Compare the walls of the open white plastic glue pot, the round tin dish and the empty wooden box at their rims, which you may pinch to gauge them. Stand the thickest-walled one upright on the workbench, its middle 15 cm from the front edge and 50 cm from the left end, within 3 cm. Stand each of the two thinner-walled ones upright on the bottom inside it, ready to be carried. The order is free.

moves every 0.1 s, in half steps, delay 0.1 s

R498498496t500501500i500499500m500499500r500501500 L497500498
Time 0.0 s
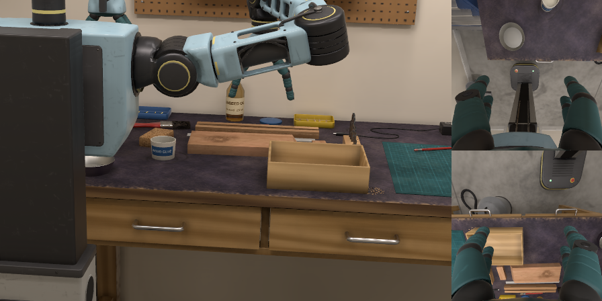C517 R520587668500600500400500508112t519434631i519566631m481566631r481434631e542543595 L430569686500600500600500492111t519566631i519434631m481434631r481566631e357527666

R509508502501492498500t500512500i500488500m500488500r500512500 L477500500
R524526508504482495500 L448500502
R535536514506470492500t500511499i500489499m500489499r500511499 L415498505
R537538514509460489500t500511499i500490499m500490499r500510499 L390498508
R536536513510456487500t500512500i500489500m500489500r500511500 L376498510
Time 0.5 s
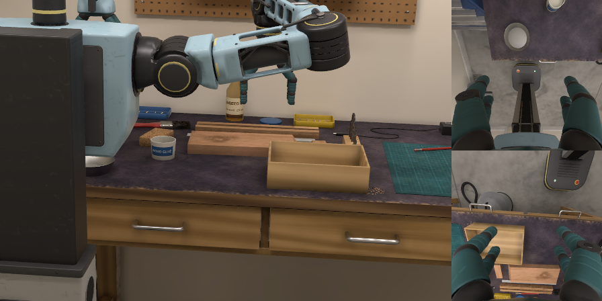C517 R525592670503600503400503494086t519450631i519552631m481552631r481448631e543547595 L419569687500600500600500492111t519566631i519434631m481434631r481566631e346528666

R534534511511452486500t500513500i500488500m500488500r500512500 L369498509
R534534511511452486500t500513500i500488500m500488500r500512500 L367498508
R534532511511452486500t500505500i500488500m500488500r500512500 L367500508e400518462
R534532511510452487500t500505500i500495500m500495500r500505500 L370500507
R534532511511452489500t500503500i500495500m500495500r500505500 L369498509
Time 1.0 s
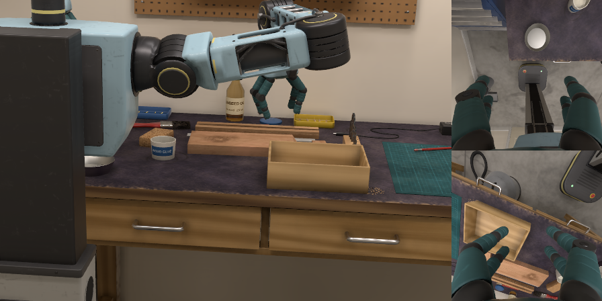C517 R532599674509599512408512462055t519464631i519536631m481536631r481464631e542545592 L393569689501600500600499492111t519566631i519434631m481434631r481566631e324532659

R534532511511452489500t500504499i500495499m500495499r500505499 L369498509
R534534511513452487500t500511498i500484497m500484497r500516497 L369500509
R534532511511452486500t500504500i500494500m500494500r500506500 L374500508
R534532511511452486500t500498501i500502501m500502501r500498501 L381500506
R536532513510454487500i500507501m500507501r500493501 L395500507
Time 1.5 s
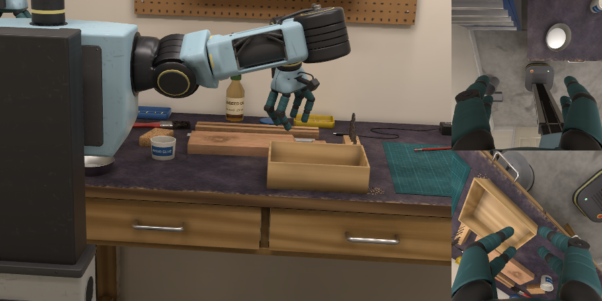C517 R540606677511597522428523435040t519471631i519527631m481527631r481473631e541542589 L368569691501600500600499492111t519566631i519434631m481434631r481566631e308539649

R536534513511454489500 L409500505
R536534513511452489500 L434498504
R537534511510452487500t500499500 L462498500
R537532511511452486500 L483498499
R537532511511454486500
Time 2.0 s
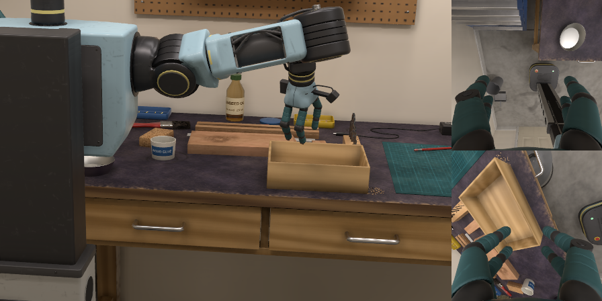C517 R547614680509594532456533417049t519468631i519532631m481532631r481468631e541543588 L355569691500600500600500492111t519566631i519434631m481434631r481566631e303542643

R536534513511454489500
R536534513511452489500
R537536514510456487500
R542538515509462489500
R536532513506474492500
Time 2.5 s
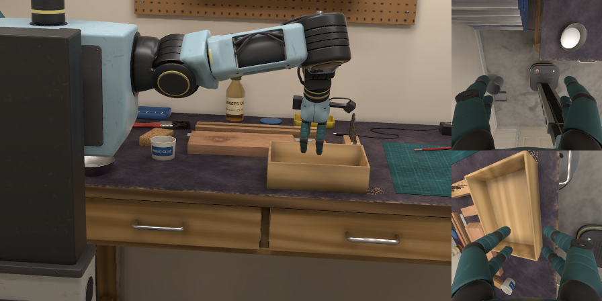C517 R555621684504591541487541410049t519467631i519533631m481533631r481467631e542546589 L355569692500600500600500492111t519566631i519434631m481434631r481566631e303542643

R522520507
hold
hold
hold
hold
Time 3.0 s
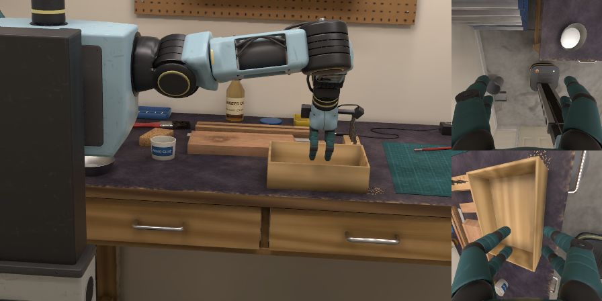C517 R558624685503590543493543410049t519467631i519533631m481533631r481467631e543549590 L355569692500600500600500492111t519566631i519434631m481434631r481566631e303542643

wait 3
R497496498 L498498496
hold
hold
L497500498
hold
hold
R500518497t500505500i500495500m500495500r500505500
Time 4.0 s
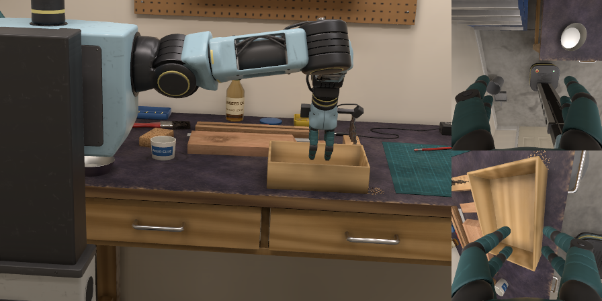C517 R558624685503590543493543410049t519467631i519533631m481533631r481467631e543548590 L355569691500600500600500492111t519566631i519434631m481434631r481566631e303542643

R498538499
R498556499t500505500i500495500m500495500r500505500
R498564499t500505500i500495500m500495500r500505500
R498564499t500501500i500499500m500499500r500501500
R498562496t500507498i500490498m500490498r500510498
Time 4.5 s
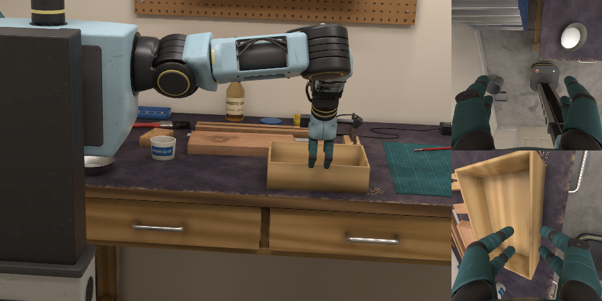C517 R558633685503590543493543410036t519474631i519527631m481527631r481473631e544553592 L355569691500600500600500492111t519566631i519434631m481434631r481566631e303542643

R498552496t500505500i500496500m500496500r500504500
R497542498i500496500m500496500r500504500
R500526497t500503501i500497501m500497501r500503501
Rt500504501i500496501m500496501r500504501
Rt500505500i500496500m500496500r500504500
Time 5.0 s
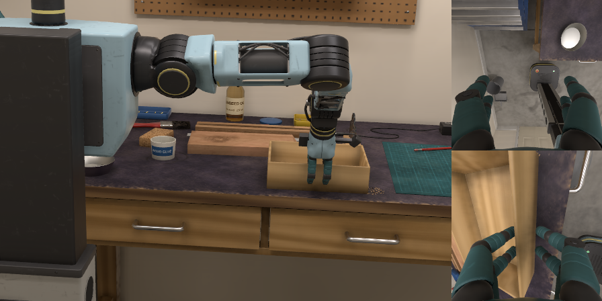C517 R558642685503590543493543410024t519480631i519521631m481520631r481480631e544557594 L355569691500600500600500492111t519566631i519434631m481434631r481566631e303542643

Rt500505500i500495500m500495500r500505500
Rt500506500i500495500m500495500r500505500
Rt500505500i500495500m500495500r500505500
Rt500506500i500495500m500495500r500505500
Rt500501500i500495500m500495500r500505500
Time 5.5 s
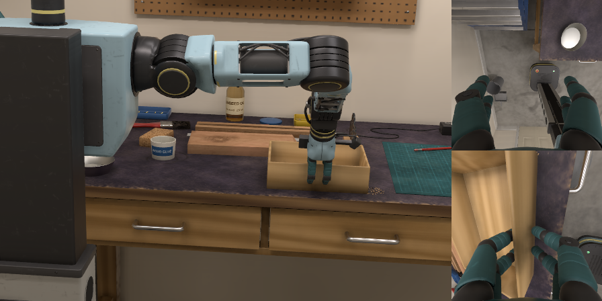C517 R558642685503590543493543410010t519488632i519514631m481514631r481486631e544557594 L355569691500600500600500492111t519566631i519434631m481434631r481566631e303542643

Ri500495500m500495500r500505500
Ri500500499m500495500r500505500
Rt500511495i500487494m500487494r500513494
Rt500521489i500473484m500473483r500528483
Rt500528482i500463472m500462470r500539470
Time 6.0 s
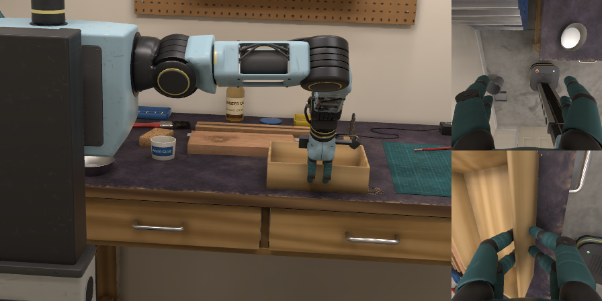C517 R558642685503590543493543410003t519490631i519509630m481509631r481490631e544557594 L355569691500600500600500492111t519566631i519434631m481434631r481566631e303542643

R498494499i500464473r500538470
R498484499m500464472
R497472498i500465474
R497464498m500465473
R497462498
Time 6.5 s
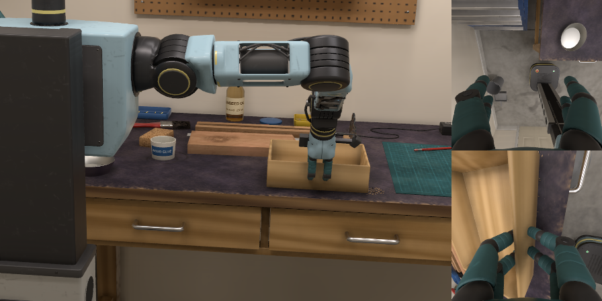C517 R558640685503591542493542410000t519491630i519508629m481508630r481491631e544555594 L355569692500600500600500492111t519566631i519434631m481434631r481566631e303542643

R498468499
hold
hold
hold
R497496498503500500500
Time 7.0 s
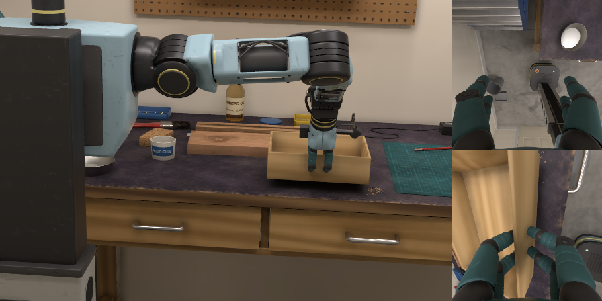C517 R558636685503591542493542410000t519491630i519508629m481508630r481491631e544554593 L355569691500600500600500492111t519566631i519434631m481434631r481566631e303542643

hold
hold
R498496499503500500500
hold
hold
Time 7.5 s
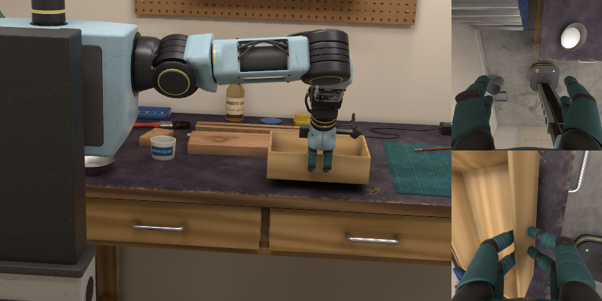C517 R558636685503590542493543410000t519491630i519508629m481508630r481491631e544554593 L355569691500600500600500492111t519566631i519434631m481434631r481566631e303542643

hold
hold
hold
hold
hold
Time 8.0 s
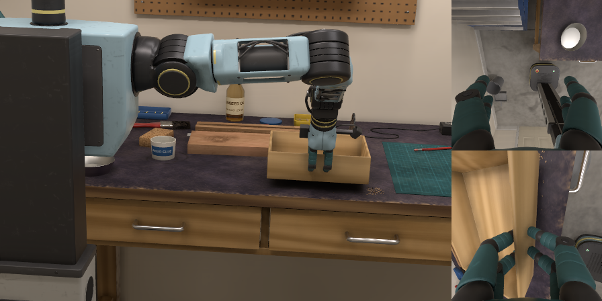C517 R558636685503590543493543410000t519491630i519508629m481508630r481491631e544554593 L355569691500600500600500492111t519566631i519434631m481434631r481566631e303542643

hold
R473496499
R445494503
R417494506
R399492510503498500500
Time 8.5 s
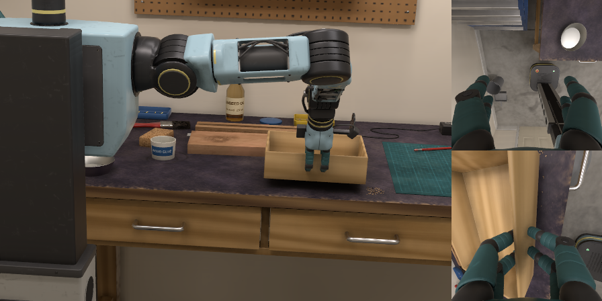C517 R553636685503590543493543410000t519491630i519508629m481508630r481491631e544553593 L355569691500600500600500492111t519566631i519434631m481434631r481566631e303542643

R389492509
R386492510
R386492510
R387492511
R386494513i500466475r500538469
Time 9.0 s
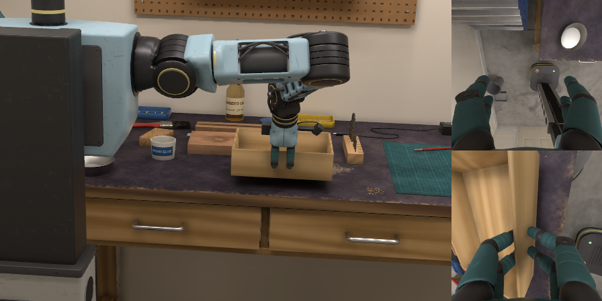C517 R531635687503590543493543410000t519491630i519508629m481508630r481491631e544557595 L355569691500600500600500492111t519566631i519434631m481434631r481566631e303542643

R387496511
R390502511503498500500
R394508509
R410518508
R427526506
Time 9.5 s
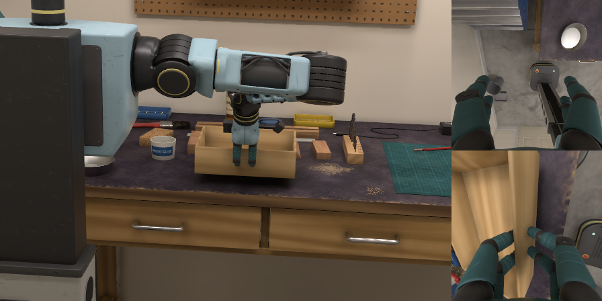C517 R509636690503590543494543410000t519491630i519508629m481508630r481491631e543570602 L355569692500600500600500492111t519566631i519434631m481434631r481566631e303542643

R452532503
R472532501
R488524499502498501500
hold
R498502496
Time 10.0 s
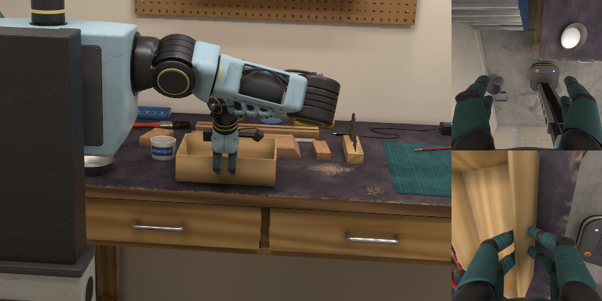C517 R501642691503590543494543410000t519491630i519508629m481508630r481491631e542577605 L355569692500600500600500492111t519566631i519434631m481434631r481566631e303542643

hold
hold
hold
R498498499500502500500t500514493i500481490m500480489r500522487
Rt500499500i500499500m500501500r500501500
Rt500498500i500502500m500502500r500498500
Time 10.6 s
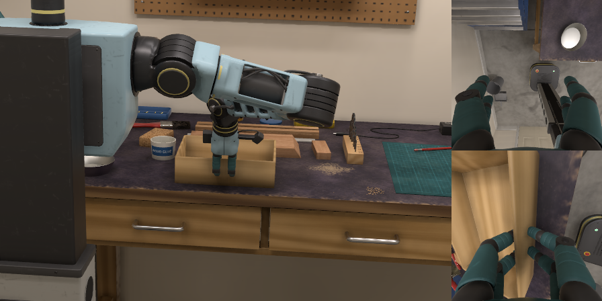C517 R501643691502590543494543410001t519491630i519508629m481508630r481491631e541577605 L355569691500600500600500492111t519566631i519434631m481434631r481566631e303542643

Rt500496500i500504500m500504500r500496500
Rt500493500i500509500m500508500r500491499
Rt500491500i500511501m500510500r500491499
Rt500494500i500507501m500507500r500494500
Rt500498500i500503501
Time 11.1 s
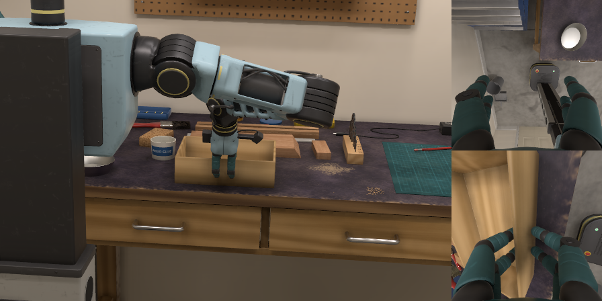C517 R501643691503590543494543410021t519481631i519518630m481518630r481481631e541577605 L355569691500600500600500492111t519566631i519434631m481434631r481566631e303542643

R501482498m500501501
R501454498
R498428499t500498500i500501500m500502500r500499500
R491414498m500501500
R473418499m500501500
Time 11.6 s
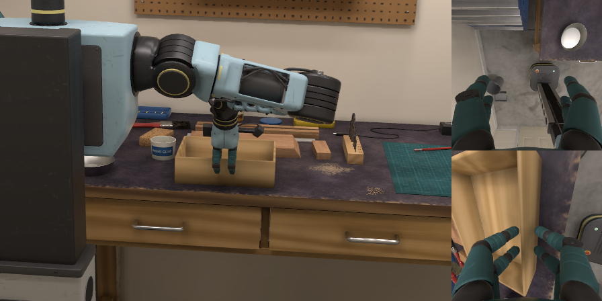C517 R501635691503590543494543410024t519480631i519520631m481520631r481480631e542574605 L355569691500600500600500492111t519566631i519434631m481434631r481566631e303542643

R446436501i500501500e491518534
R414458503500502500500e477550558
R389480505500504500500e460576580
R371494506500506500500e442588597
R364504505500506500500
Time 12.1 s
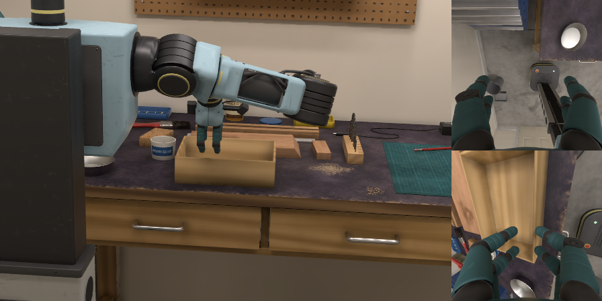C517 R486625691503590543492543410026t519479631i519521631m481521631r481479631e537583616 L355569691500600500600500492111t519566631i519434631m481434631r481566631e303542643

R359510504500506500500
R359514504500508500500
R361516503497508500500e400550599
R361514503499508502500e404520600
R362514504499506502500e406490601 Le500494497
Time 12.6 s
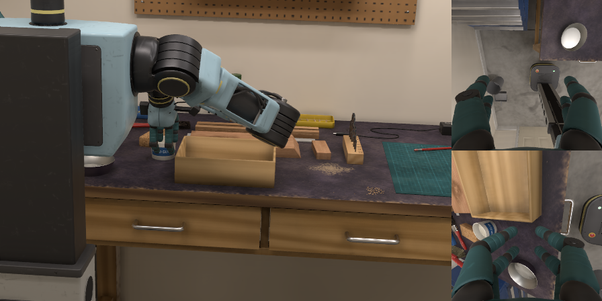C517 R458628692506591541487542410026t519479631i519521631m481521631r481479631e518596636 L355569691500600500600500492111t519566631i519434631m481434631r481566631e303542643

R362514504500506500500e405472599
R364516503500506500500e401458595
R365516504499506502500e394450587
R371514503499506502500e391454572
R379514505e391472552
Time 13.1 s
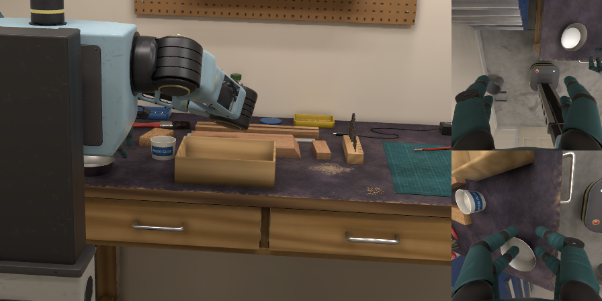C517 R430631693508591540483541410026t519479631i519521631m481521631r481479631e497589655 L355569692500600500600500492111t519566631i519434631m481434631r481566631e303541643

R394512503499504502500
R410510501
R434506500
R463502499
hold
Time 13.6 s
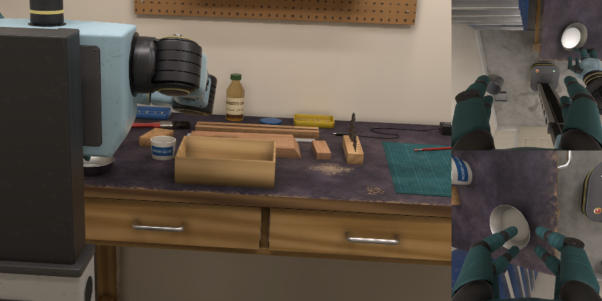C517 R410634694510591540481541411026t519479631i519521631m481521631r481479631e480588660 L354569691500600500600500492111t519566631i519434631m481434631r481566631e303542643

hold
R501500498
hold
R501502498
R503518505
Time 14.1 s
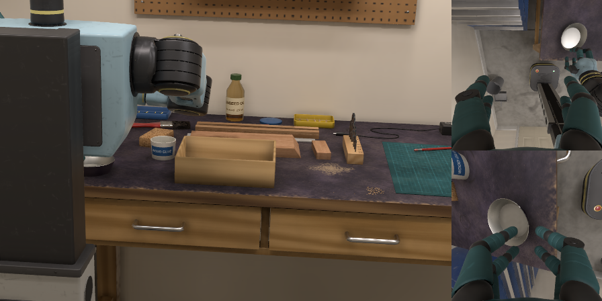C517 R409634694509591540481541411026t519479631i519521631m481521631r481479631e479588660 L354569691500600500600500492111t519566631i519434631m481434631r481566631e303542643

R507536513
R510550520
R508556522t500504500i500495500m500495500r500505500
R508550519
R506540515t500504500m500495500r500505500
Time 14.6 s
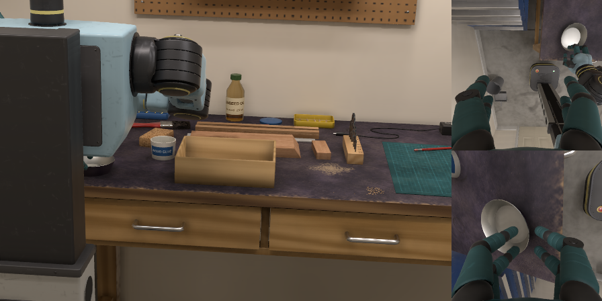C517 R410643698509591539481540410020t519481631i519518631m481518631r481482631e479590658 L354569692500600500600500492111t519566631i519434631m481434631r481566631e303542643

R505524509t500504500i500495500m500495500r500505500
R503512502t500504500i500495500m500495500r500505500
Rt500504500i500495500m500495500r500505500
Rt500504500i500495500m500495500r500505500
Rt500504500i500495500m500495500r500505500
